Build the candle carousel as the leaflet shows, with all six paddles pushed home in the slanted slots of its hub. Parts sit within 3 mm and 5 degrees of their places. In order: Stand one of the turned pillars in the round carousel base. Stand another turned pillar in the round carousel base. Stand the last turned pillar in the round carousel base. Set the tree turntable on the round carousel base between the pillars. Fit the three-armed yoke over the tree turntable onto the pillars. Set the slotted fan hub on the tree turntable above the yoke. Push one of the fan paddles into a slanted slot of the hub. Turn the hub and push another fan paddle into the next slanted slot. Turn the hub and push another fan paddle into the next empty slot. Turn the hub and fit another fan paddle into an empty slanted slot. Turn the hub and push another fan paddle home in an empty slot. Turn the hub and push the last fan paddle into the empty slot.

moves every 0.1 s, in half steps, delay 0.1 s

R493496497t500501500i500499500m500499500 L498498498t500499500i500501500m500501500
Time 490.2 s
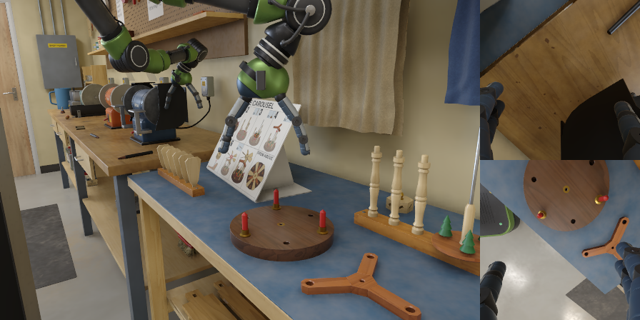C514 R506529408500600500599500486126t500425646i512574647m488574647e442443403 L433530632500600500401500514126t500575645i512426647m488426647e402481557

R493498495500504500500t500509500i500491500m500491500 L500500492502502500500t500491500i500509500m500509500
R494500493500508498500t500512500i500488500m500488500 L503502479503508497500t500488500i500512500m500512500
R497504488499518496500t500511500i500489500m500489500 L509506457505518497500t500489500i500511500m500511500
R502508483499528494500t500510499i500490499m500490499 L515508431509528494500t500489500i500511500m500511500
R503512479499536494500t500511500i500489500m500489500 L522508407511536493500t500489500i500511500m500511500
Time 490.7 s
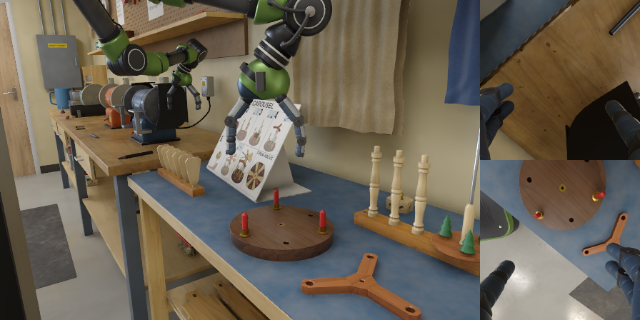C514 R507530407501600499598499479107t500437646i512561647m488561647e442443402 L434531627501600502402501521107t500563646i512438647m488438647e401484554

R505514476498542492500t500511500i500489500m500489500 L523508392512540491500t500489500i500511500m500511500
R506512474496544493500t500512500i500488500m500488500 L523506386512540491500t500489500i500511500m500511500
R504512474497544495500t500511500i500489500m500489500 L522504382510542491500t500489500i500511500m500511500
R505506476499544494500t500511500i500489500m500489500 L520502383510542491500t500489500i500511500m500511500
R502504475499544496500t500511500i500488500m500488500 L520502383510542491500t500489500i500511500m500511500
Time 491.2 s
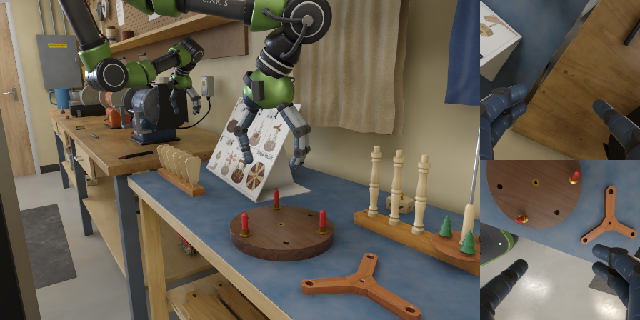C514 R509533401505600496585494448074t500454646i512545647m488545647e440449398 L440532602510599510414503551075t500547646i512455647m488455647e391496531

R500502473499544496500t500512500i500488500m500488500 L518500381510542490500t500489500i500512500m500512500
R498496472499544496500t500512500i500488500m500488500 L516498381510542490500t500488500i500512500m500512500
R495492470500546498500t500505500i500497500m500497500 L514496382510542490500t500488500i500512500m500512500
R493488469502546500500t500509498i500493499m500493499 L514494384510542490500t500487500i500513500m500513500
R493486471502544500500t500504500i500496500m500496500 L512494384510544490500t500487500i500513500m500513500
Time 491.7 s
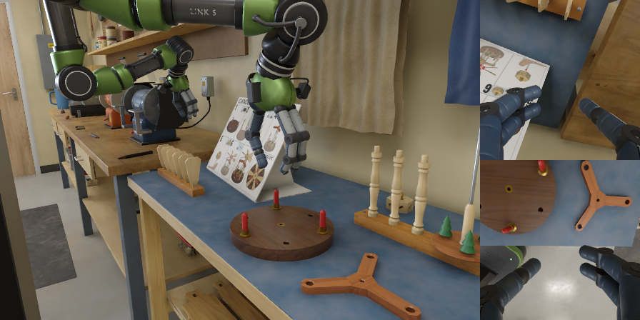C514 R510533395505600493561492421046t500468646i512531647m488531647e434458393 L445532575521597514436503577041t500530646i512471647m488471647e375501512

R491486471502544500500t500509498i500493499m500493499 L511494387508544490500t500495499i500504499m500504499
R491486471502544500500t500518494i500485496m500485496 L509494387508544490500t500486495i500511497m500511497
R491486471502544500500t500504499i500496499m500496499 L509492389508542488500t500496499i500503499m500503499
R491484471502544500500t500495502i500502501m500502501 L502492393508542488500t500488496i500509497m500509497
R491482471502544500500 L494494401505542487500t500503502i500499501m500499501
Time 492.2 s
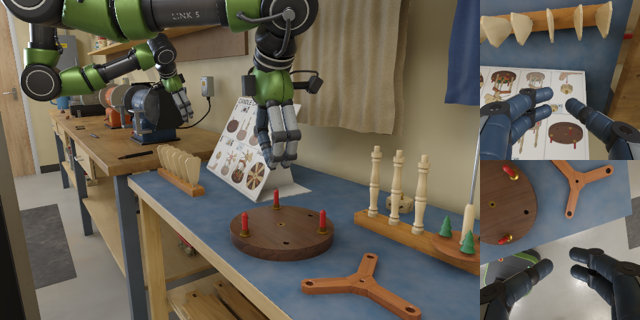C514 R509530388502600494530493405021t500482642i512520645m488520645e428465389 L448531549533594512466500594014t500515644i512484645m488484645e356500505

R489482472504544499500t500494502 L486494411505544487500t500497500i500503500m500503500
R489482472504544499500 L479494419503544485500t500506503i500497502m500497502
R487482472504544499500 L476494423503542485500
R487482472504544501500 L476494430501540485500
R488482474506544501500 L479496443499534488500
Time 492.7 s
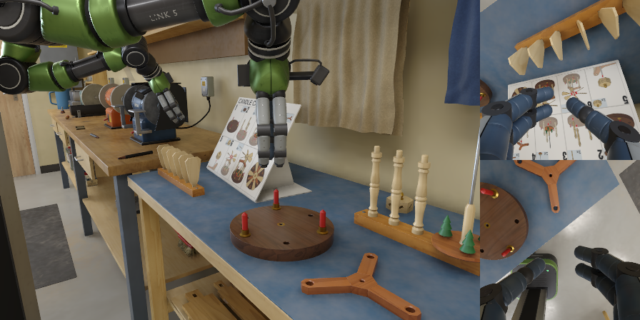C514 R507527382500600496498496400034t500474645i512525647m488525647e422471386 L446529531544590504496498600015t500516645i512484646m488484646e336494509

R490482474506542499500 L484496458500524492500
R491484477504534499500 L490498476499514494500
R493488485502526500500
R494494491502514500500 L498500498500502498500
hold
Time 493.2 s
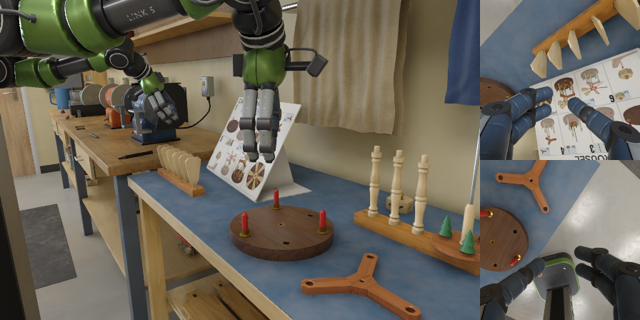C514 R505523377499600499469499405035t500474645i512525647m488525647e417476383 L443529522549587496513497599017t500518646i512483646m488483646e327490513

R498498498500502500500
hold
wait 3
R497496503
L496498501
hold
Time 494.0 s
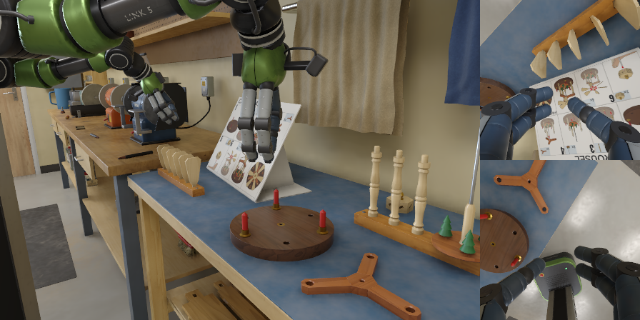C514 R505523376499600500466500406035t500474645i512525647m488525647e416476383 L443529522550587496513497599017t500518646i512483646m488483646e327490513

R496498501
hold
hold
hold
B501498503
B502492510
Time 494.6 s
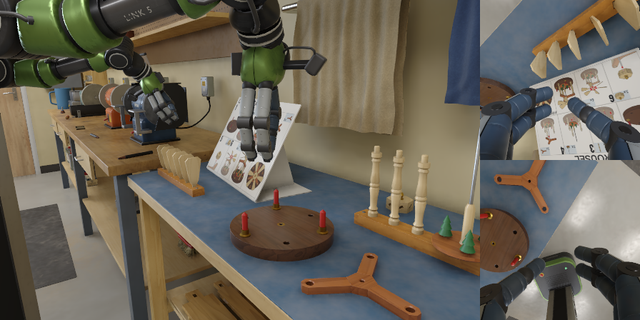C514 R505523377499600500466500406035t500474645i512525647m488525647e416476383 L442529522550587496513497599017t500518646i512483646m488483646e327490513

B505483520
B508475530
B511467540
B513460548
B516454556
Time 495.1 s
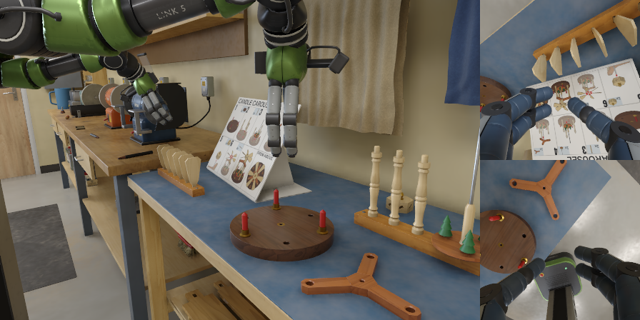C514 R515523382500600500476499403035t500474645i512525647m488525647e425476379 L437529519550587501502497600017t500518646i512483646m488483646e324490500

B518449563
B520445569
B521442573
B522439576
B523437578
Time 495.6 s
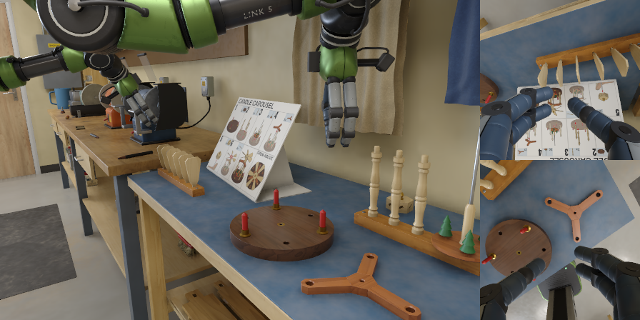C514 R537523398500600499502499400035t500474645i512525647m488525647e449476372 L427529511548587514477497597017t500518646i512483646m488483646e322490465

B524437579
B523438578
B522439576
B521442573
B520446568
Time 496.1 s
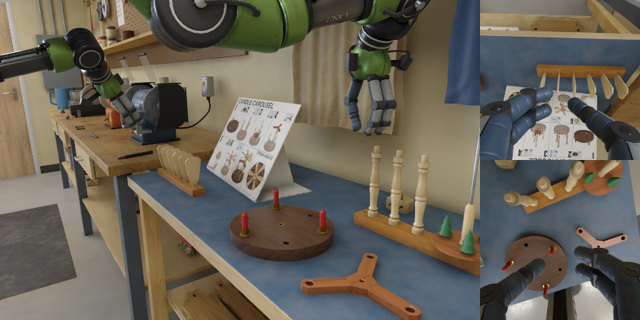C514 R557523422500600499531500405035t500474645i512525647m488525647e480476372 L419529498541587528449497586017t500518646i512483646m488483646e331490423

B518451561
B515456554
B512462547
B510469538
B507477528
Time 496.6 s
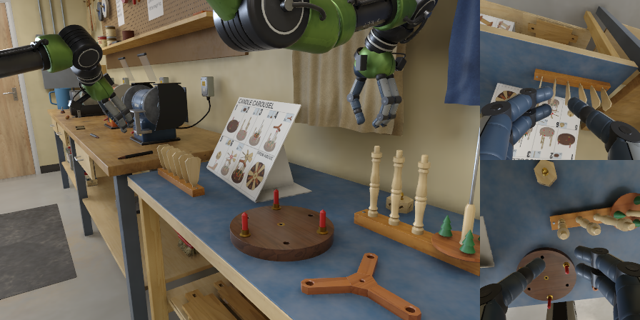C514 R566523443500600499551500414035t500474645i512525647m488525647e503476379 L415529488534587536432497573017t500518646i512483646m488483646e346490394

B504485518
B502494509
hold
hold
hold
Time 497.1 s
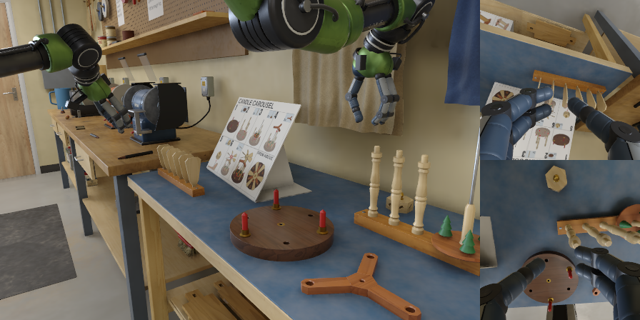C514 R567523448500600499555500416035t500474645i512525647m488525647e509477381 L414529486533587537429497570017t500518646i512483646m488483646e351490387

hold
hold
R509514484
R514530472502502500500
R517546465
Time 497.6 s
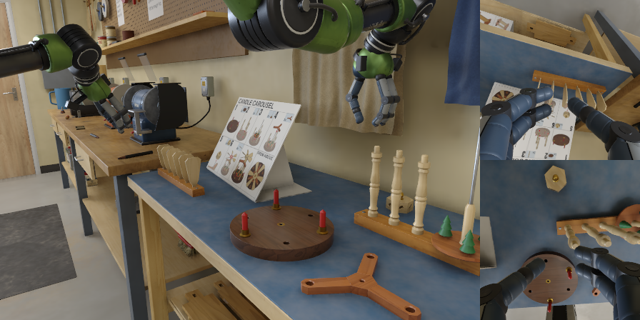C514 R568524447500600499555500416035t500474645i512525647m488525647e509477381 L414529486533587537429497570017t500518646i512483646m488483646e351490388

R515554468
R510554479
R504552489500502500500
R501546496
R500542498
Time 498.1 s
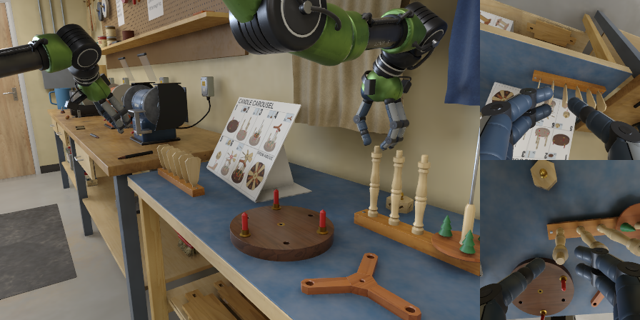C514 R571535442500600500554500416035t500474645i512525647m488525647e509478378 L414529485533587537429497570017t500518646i512483646m488483646e351490388

R498530500
R498518500
R498508498
hold
hold
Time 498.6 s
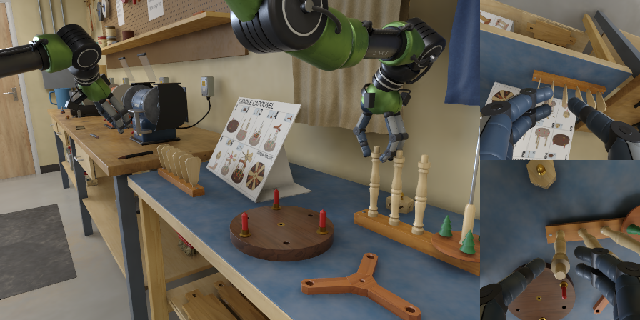C514 R571542442500600500553500415035t500474645i512525647m488525647e510477378 L414529486533587537429497570017t500518646i512483646m488483646e351490388

hold
Rt500504500i500496500m500496500
Rt500512500i500488500m500488500
Ri500488500m500488500
Rt500502499i500498499m500498499
Rt500508497i500494498m500494498
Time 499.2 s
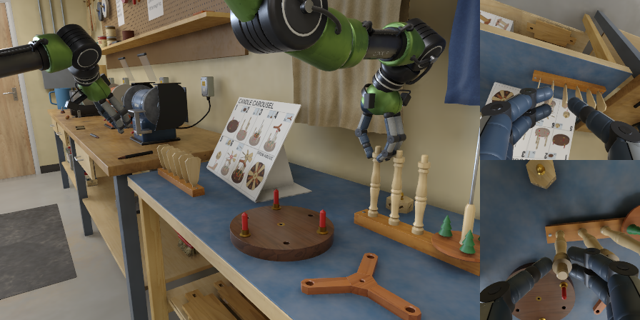C514 R571543442500600500553500415016t500483646i512516647m488516647e510477378 L414529486533587537429497570017t500518646i512483646m488483646e351490388

Rt500513494i500491496m500490496
Rt500516494i500487496m500487496
R498492498
R498482498
R498468500
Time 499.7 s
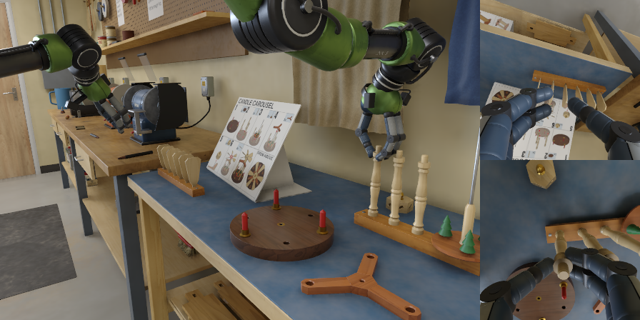C514 R571542442500600500553500415012t500486644i512514646m488515646e509478378 L414529486533587537429497570017t500518646i512483646m488483646e351490388

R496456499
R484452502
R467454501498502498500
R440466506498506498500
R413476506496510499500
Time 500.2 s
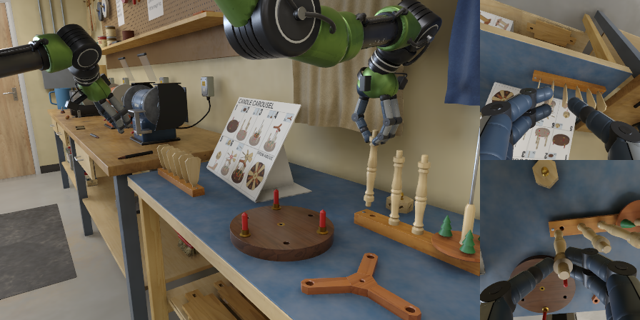C514 R567533443500600499552499415012t500486644i512514646m488515646e507479377 L414529486533587537429497570017t500518646i512483646m488483646e351490388

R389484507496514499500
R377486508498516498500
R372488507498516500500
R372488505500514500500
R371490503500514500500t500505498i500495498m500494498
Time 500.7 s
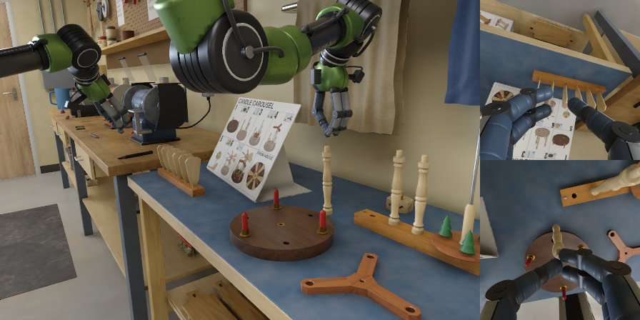C514 R542529444501600497543497410000t500496640i512506643m488507643e490491372 L414529486533587537429497570017t500518646i512483646m488483646e351490388

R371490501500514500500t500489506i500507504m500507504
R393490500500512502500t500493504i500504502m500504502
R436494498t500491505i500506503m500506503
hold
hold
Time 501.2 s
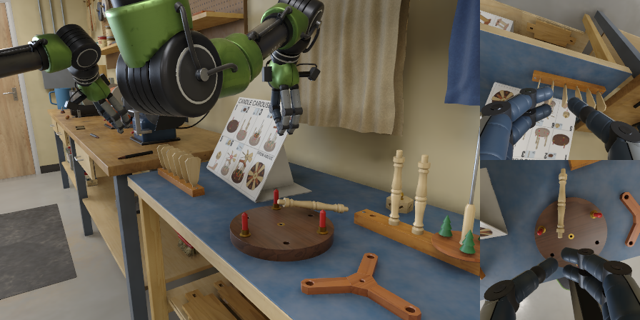C514 R519527445501600498535497406005t500488645i512510646m488510646e475497364 L413529486533587537429497570017t500518646i512483646m488483646e351490388

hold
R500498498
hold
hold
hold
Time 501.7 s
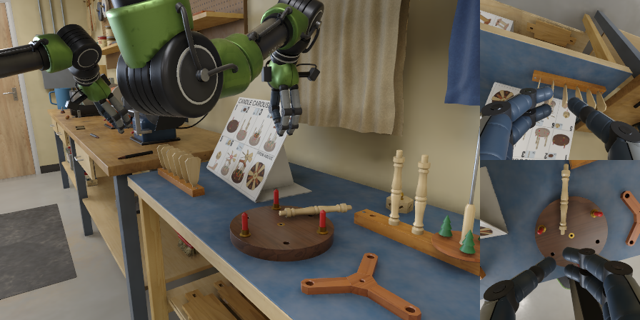C514 R519527445501600497535497406008t500487646i512512646m488512646e475497364 L414529486533587537429497570017t500518646i512483646m488483646e351490388

hold
R508510500t500494500i500506500m500506500
R516522500500502502500t500486500i500515500m500515500
R533542503500506502500t500486500
R548560503501508504500
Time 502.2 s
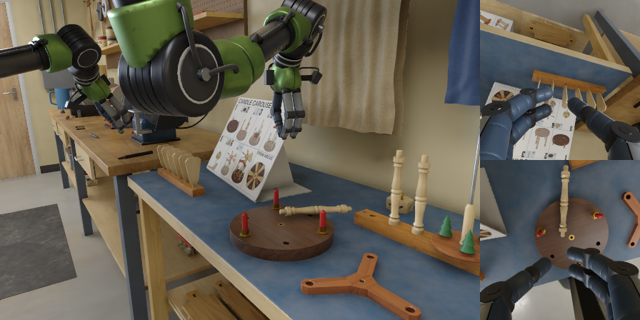C514 R521530445500600497534498406024t500479646i512520646m488520646e475497364 L414529486533587537429497570017t500518646i512483646m488483646e351490388

R561576507501508504500
R567584507501508506500
R571588504501510506500
R570586502503510503500
R566582501503510503500
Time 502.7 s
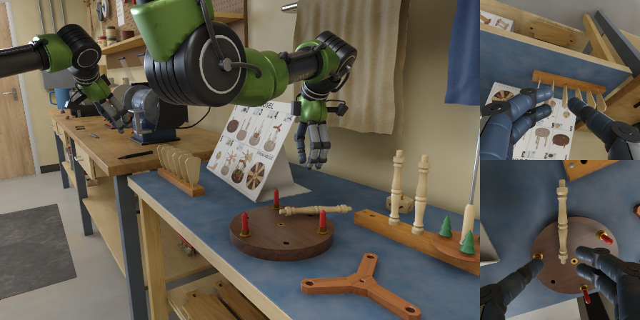C514 R534546447495600497528499404038t500472646i512526646m488527646e482494368 L414529486533587537429497570017t500518646i512483646m488483646e351490388

R560576501502510502500
R545558500500508502500
R531538499500506500500
R514518499
hold
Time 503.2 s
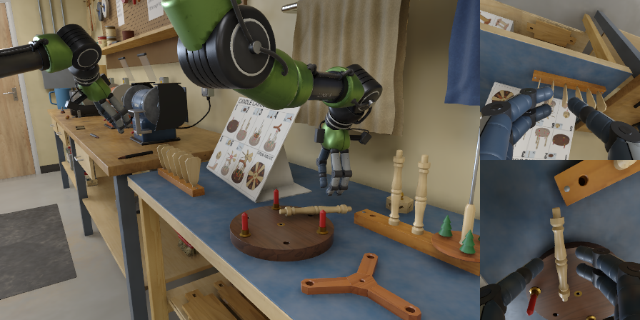C514 R547563447493600498521500402038t500472646i512527646m488527646e492489374 L414529486533587537429497570017t500518646i512483646m488483646e351490388

hold
hold
R496522499502500500500
R494546499
R494558499
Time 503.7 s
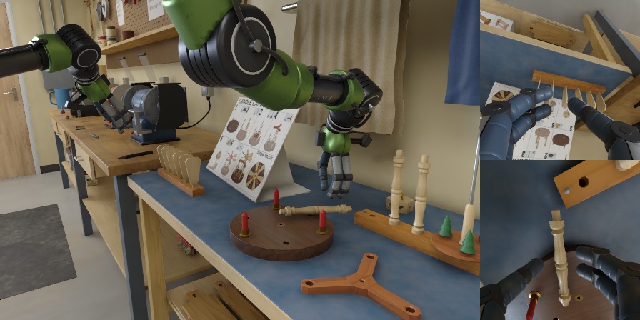C514 R547566447493600499521501402038t500472646i512527646m488527646e492489374 L414529486533587537429497570017t500518646i512483646m488483646e351490388

R494552499
R496536499
R496524499
hold
hold
